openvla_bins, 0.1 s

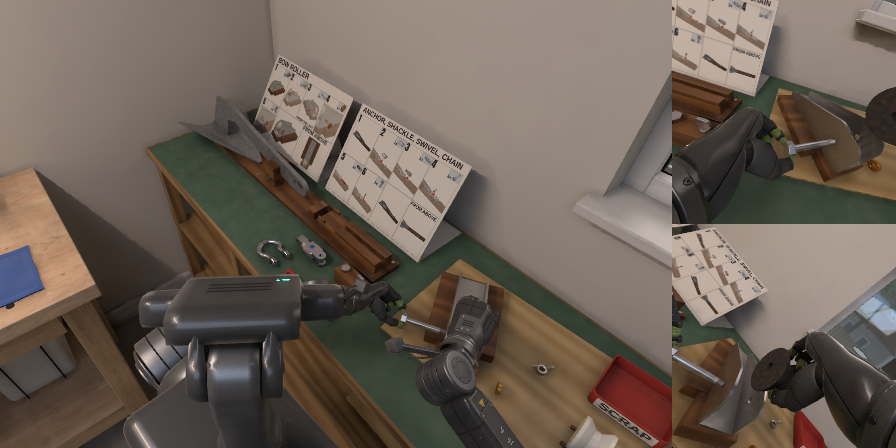R 271 195 891, 41 29 86, 31 -94 16, 29, tips 16 16 124, 15 74 125, 6 45 63, -10 43 56, -22 42 51. L 148 213 1023, 70 67 24, -37 63 -68, 9, tips 15 -30 124, 15 -64 126, 7 -45 63, -10 -43 56, -22 -42 51. Base. Camera 941, 1 -73 -69

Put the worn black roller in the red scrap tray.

143 130 125 127 131 132 36 128 128 128 128 128 128 128 128 128 128 128 128 128 128 128 128 128 128 128 128 128 0 128 128 128 128 128 128 128 128 128 128 128 128 128 128 128 128 128 128
